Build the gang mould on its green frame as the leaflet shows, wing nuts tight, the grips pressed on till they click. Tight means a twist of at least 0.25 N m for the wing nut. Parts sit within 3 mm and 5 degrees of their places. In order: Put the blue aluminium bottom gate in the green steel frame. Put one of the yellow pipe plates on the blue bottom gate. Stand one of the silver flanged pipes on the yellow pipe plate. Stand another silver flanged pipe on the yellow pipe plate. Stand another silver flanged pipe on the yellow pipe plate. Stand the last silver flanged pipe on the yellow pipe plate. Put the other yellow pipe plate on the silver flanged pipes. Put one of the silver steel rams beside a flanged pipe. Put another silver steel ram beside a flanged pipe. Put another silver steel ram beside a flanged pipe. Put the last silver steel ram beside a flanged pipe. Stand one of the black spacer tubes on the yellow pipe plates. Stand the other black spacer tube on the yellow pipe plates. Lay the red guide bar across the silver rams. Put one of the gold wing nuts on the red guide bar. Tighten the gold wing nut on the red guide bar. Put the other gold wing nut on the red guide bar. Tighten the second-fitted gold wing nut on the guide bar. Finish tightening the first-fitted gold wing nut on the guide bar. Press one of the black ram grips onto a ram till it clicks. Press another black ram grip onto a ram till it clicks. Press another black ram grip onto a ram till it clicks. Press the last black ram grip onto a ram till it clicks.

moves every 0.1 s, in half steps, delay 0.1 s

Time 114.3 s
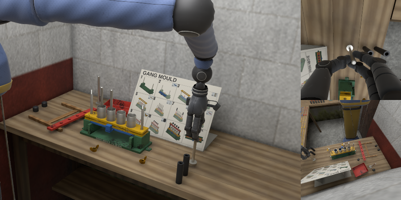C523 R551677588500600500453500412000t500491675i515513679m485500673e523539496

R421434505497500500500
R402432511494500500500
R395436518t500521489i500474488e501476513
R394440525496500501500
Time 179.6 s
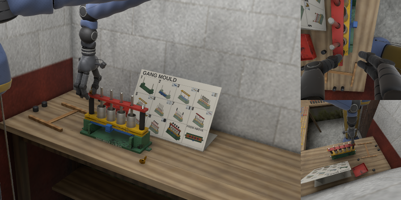C523 R435660641500600500452500413043t500465677i515531678m485531678e511526582

R460498531t500503499
R475500538t500501500
R494500540t500499500
R511500537t500496501
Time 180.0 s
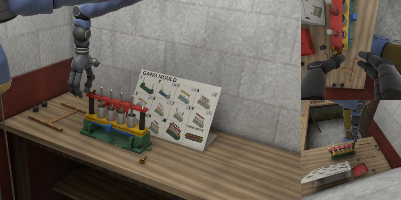C523 R428660645500600500452500412035t500473676i515531678m485531678e507527590

R525498529t500495501e501496496
R534498517t500494501
R537498503t500494501
R534500486t500495501
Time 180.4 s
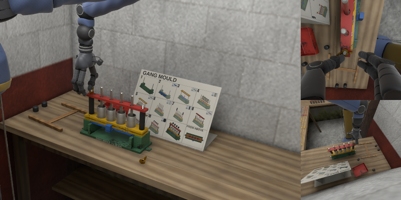C523 R433660651500600500453500412038t500470676i515531678m485531678e507526590

R529498472
R516498462
R498498460
R482498464t500502500
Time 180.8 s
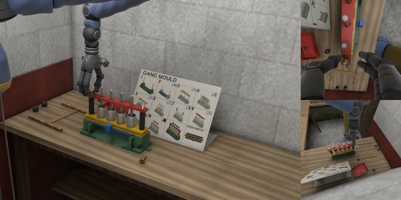C523 R439660647500600500453500412044t500464677i515531678m485531678e511526582

R469498474t500504499
R461500485t500506499e490502518
R453500501t500507499
R452498519t500505499
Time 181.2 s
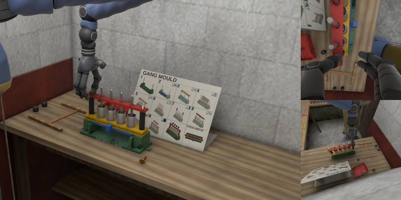C523 R435660640501600500451501413043t500465677i515531678m485531678e511526582

R463498533t500502500
R478498538
R500500540t500498501
R515500536t500496501
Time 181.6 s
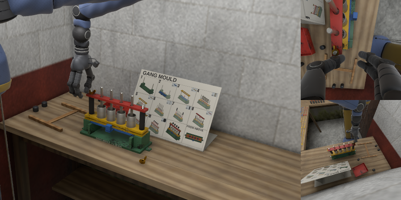C523 R428660646500600500452500412036t500472676i515531678m485531678e507527590

R528500526t500495501
R534498515t500494501
R538498499t500494501e516494468
R534494486
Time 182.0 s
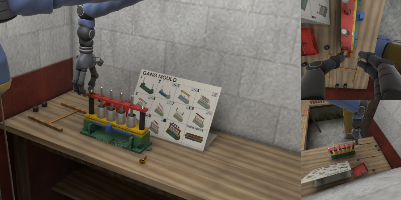C523 R433661651500600500453500412038t500470676i515531678m485531678e507527590

R520474489t500497501
R504454499t500499500
R494464503t500501500
Rt500502499
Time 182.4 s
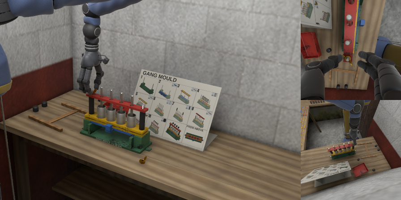C523 R438656650500600500453500412043t500465677i515531678m485531678e510523584

Rt500503499
R500498500
hold
hold
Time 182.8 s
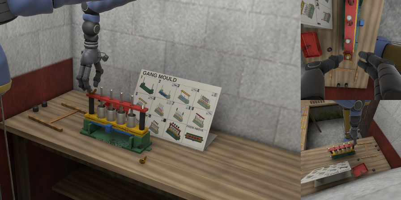C523 R438655650500600500452500412041t500467676i515531678m485531678e509522584

R501468496500496500500i500499500
R511442486500490500500t500504499i500496499m500497499
R537438458499474499500t500501500i500499500m500499500e523458432
R562458431499456499500t500504499i500497499m500497499e535466401
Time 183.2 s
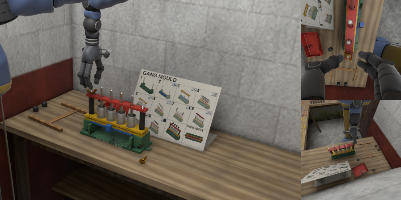C523 R439649649500600500455500411039t500468676i515530678m485530678e510519581

R579484418499446499500t500500501i500500501m500499501e541482382
R583508413499444499500t500502500i500498500m500499500e540502377
R582524415499444499500t500505499i500495499m500497500
R579530420499444499500t500499500i500501500m500500501
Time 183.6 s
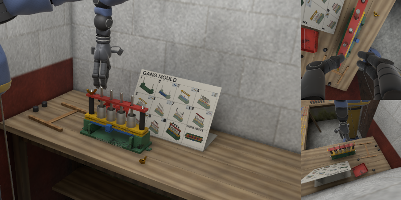C523 R455645633500600500490500401035t500471676i515528678m485529678e518514558

R577540419497446497500i500501500e524530390
R576546420497446497500m500501500e520530391
R575552422499448499500e514532394
R573558423499450499500
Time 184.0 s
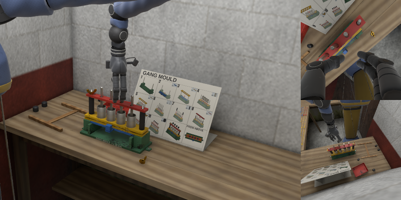C523 R472654616501600500529499404035t500470676i515528678m485528678e523520535

R569566427499452499500
R566572430499454499500
R560578436499458499500e501540432
R554586441500460497500
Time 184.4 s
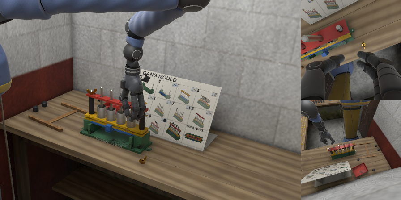C523 R487668601501600499560499420035t500470676i515528678m485528678e524528516

R546594453500466497500
R537598461500474497500
R522584476500484497500e502558487
R509564489501492499500e497560483
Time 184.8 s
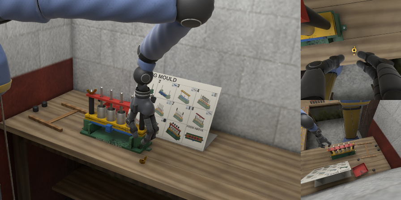C523 R498688590502600498578498438035t500470676i515528678m485528678e525537509

R500534494e499542482
R497510497
hold
hold
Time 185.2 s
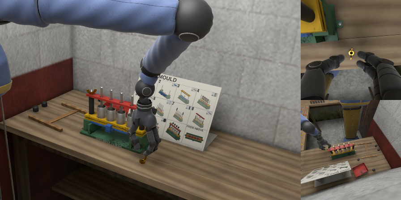C523 R499697588502600499580498440035t500470676i515528678m485528678e524545507

R499518501500502500500
R499536501500504500500e499534504
R499542501e496550499
R499538499e494548494
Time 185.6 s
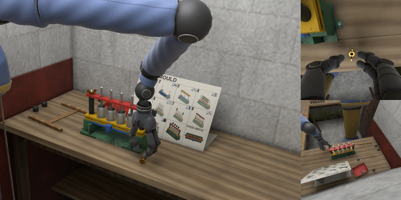C523 R499701589502600499580498439035t500470676i515528678m485528678e525548508

R497532497e496536496
R499522499
R497512500
hold
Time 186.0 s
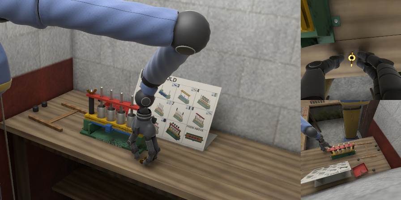C523 R500708589502600498579498439035t500470676i515528678m485528678e524555508

hold
hold
Rt500504500i500496500m500496500
hold
Ri500496500m500496500
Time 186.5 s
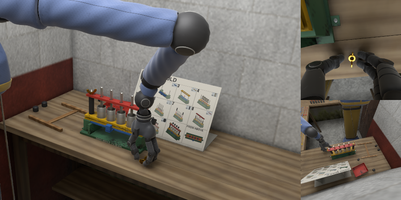C523 R500709589502600499579498439034t500470676i515527678m485528678e524556508

Rt500504500i500496500m500496500
Ri500496500m500496500
Rt500504500i500496500m500496500
Rt500504500i500496500m500496500
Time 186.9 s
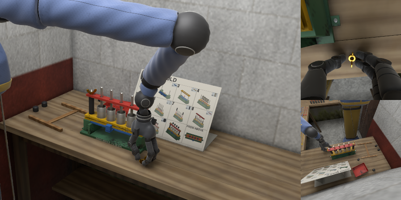C523 R500709589502600499579498439024t500476676i515522678m485523678e524556508

Ri500496500m500496500
Rt500504500i500496500m500496500
Rt500504500i500496500m500496500
Ri500496500m500496500
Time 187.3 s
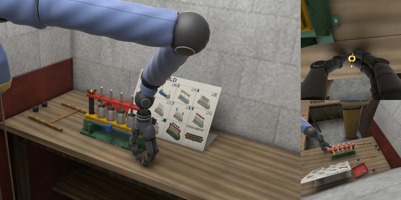C523 R500709589502600499579498439016t500480676i515518678m485518678e524556508

Rt500504500i500496500m500496500
Rt500499500i500495500m500501500
Rt500502499i500499499m500498499
Rt500505498i500497498m500496498
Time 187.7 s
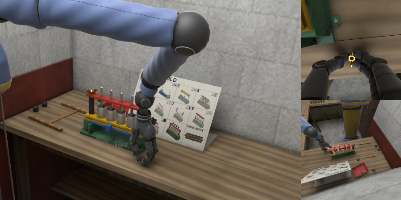C523 R500709589502600499579498439011t500481677i515514678m485516678e524555508

Rt500506498
Rt500505498m500497499
Ri500497499m500497499
hold
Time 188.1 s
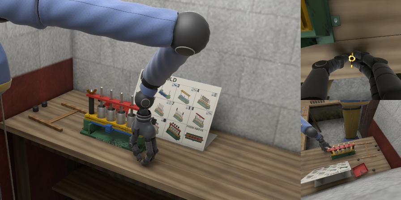C523 R499709589502600499579498439009t500483676i515515678m485515677e524556508

Ri500496499
hold
R497486500
R497464500
R497434503500504500500
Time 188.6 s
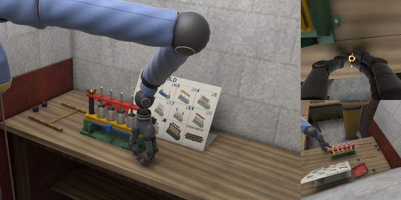C523 R500707589502600499579498439009t500483676i515514678m485515677e524555507

R496404504500508500500
R496382513499514499500t500505498m500496499e500454475
R494372520497522500500t500506498i500495498m500495499e502452484
R492374535499534501500t500507498e503452503
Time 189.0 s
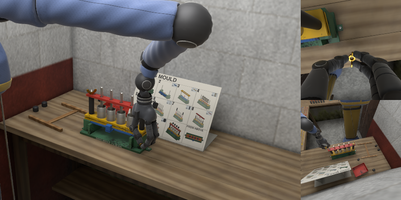C523 R499687590502600499574498433009t500483676i515514678m485515677e524548501

R491376545499546501500m500495498
R489386555499558501500i500494498m500494498
R486402563497566500500t500507497
R485420568497570500500
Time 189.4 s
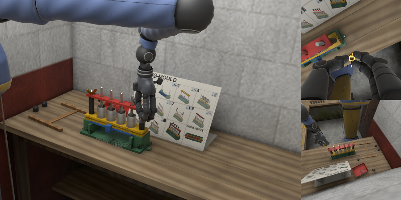C523 R498663600501600499546499411008t500483676i515514678m485515678e524539503

R486436569499572501500e503456569
R488454565499570501500e502452568
R489466558497562500500e501468564
R490482544497548500500e501492547
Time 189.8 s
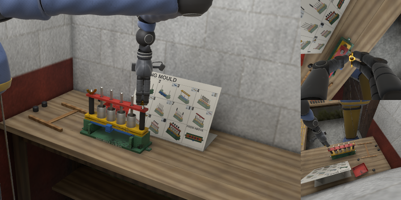C523 R496652614500600498498498400008t500484676i515514678m485515678e525531517

R493492530500532500500e500500528
R496498516501518499500
hold
hold
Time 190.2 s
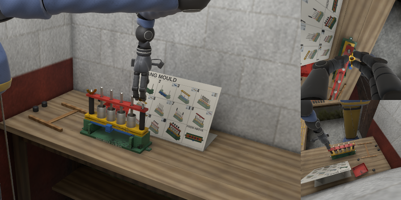C523 R495651619500600497476497403008t500484676i515514678m485515678e525529524

hold
R501504504t500505499i500496499m500496499
R507512507
R508516509
R507516507t500506498
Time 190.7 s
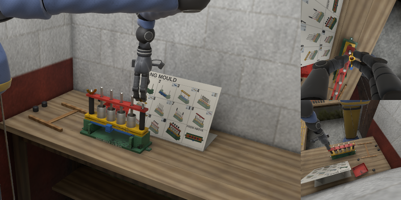C523 R496652620500600497477497403008t500483676i515514678m485515678e525530526

R504514504
R500512500
R496506499
hold
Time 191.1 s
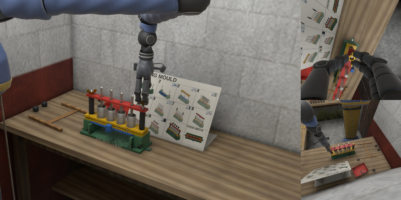C523 R498656621500600497477497403008t500483677i515514678m485515678e525532527

hold
hold
R497504500
R497510500
R497514500
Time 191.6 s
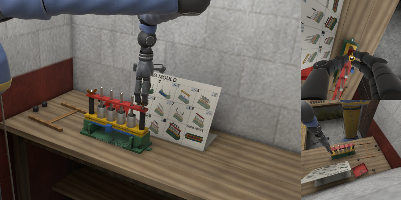C523 R497657621500600497477497403008t500483677i515514678m485515678e525532527

R497512500
hold
Ri500494498m500495498
Rt500507497m500494498
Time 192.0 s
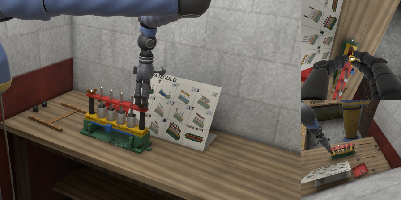C523 R498659621500600497477497403008t500484676i515514678m485515678e525533527

Rt500508497i500493498m500493498
Rt500506497i500494498m500495498
R496500499t500502499i500498499m500498499
Rt500499500i500501500m500501500
Rt500498500i500503500m500503500
Rt500497500i500504500m500504500
Rt500496500i500505500m500505500
Rt500487500i500514500m500512500
Ri500514500m500512500
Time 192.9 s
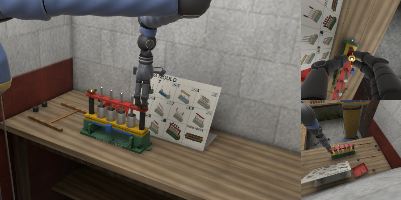C523 R497660621500600497477497403015t500480676i515518678m485518678e525534527

Ri500510500
hold
R499496499500502500500
R507494482503508500500
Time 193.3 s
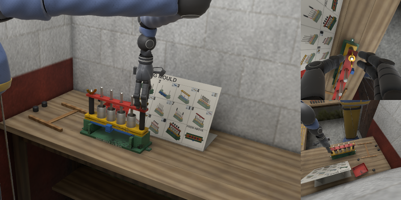C523 R497660621500600497477497403039t500469676i515530678m485530678e525534527

R513492462506514500500
R509492452506518500500
R499494456503518500500
R485498464500518500500e499500465
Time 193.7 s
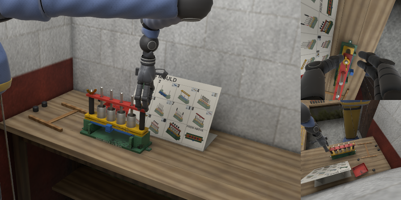C523 R500659615500600500468500405039t500468676i515530678m485530678e525535517

R475498469499518499500t500502500
R462498478499518499500t500503500
R451500489499516501500t500505499
R449500508499508501500
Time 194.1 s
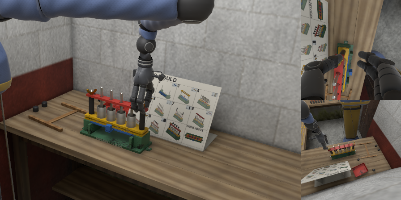C523 R497659608501600500455501410042t500465677i515530678m485530678e525535512

R454500525t500503500
R470500535t500501500
R485500539
R504498538t500497501
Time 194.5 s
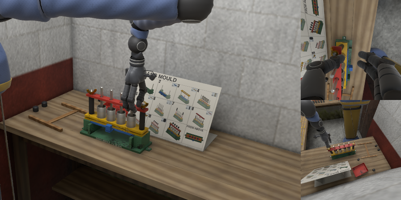C523 R489659612500600500452500412036t500472676i515531678m485530678e525535518

R518498536t500495501e501494521
R531498523t500494501
R537498509t500494501
R535498491t500495501
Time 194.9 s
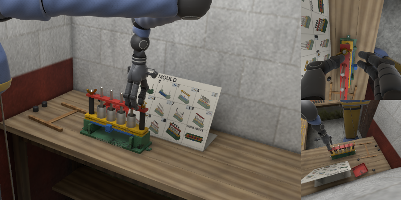C523 R492659618500600500452500412037t500470676i515531678m485530678e525534524

R530496476
R517496466
R505498462
R488498462t500502500
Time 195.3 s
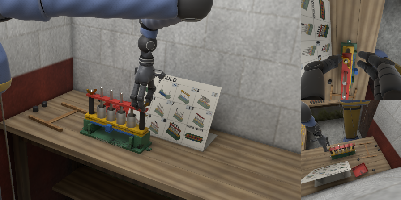C523 R498659615500600500453500412043t500464677i515531678m485530678e525535518

R475498469t500504499
R462498481t500505499
R455498494t500507499
R450498512t500506499e503496523
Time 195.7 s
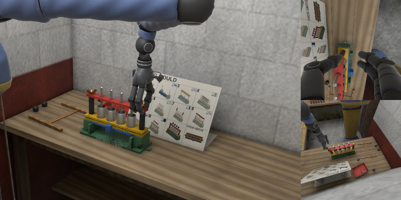C523 R496659608501600500451500413044t500464677i515531678m485530678e525535512

R453498529
R473498538
R490500541t500499500
R509500538t500497501
